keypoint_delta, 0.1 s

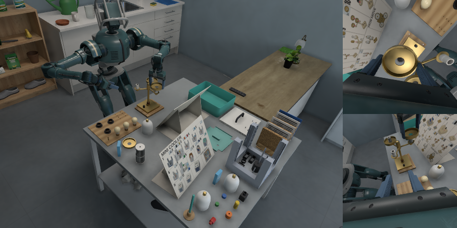R -311 888 1346, 63 57 53, 63 1 -77, 45. L -34 937 1456, 0 100 0, -92 0 39, 88. Base. Camera 1193, 5 63 77, 100 -8 0

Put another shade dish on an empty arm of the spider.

R500500500 L499507500509500496491500504 B500500500
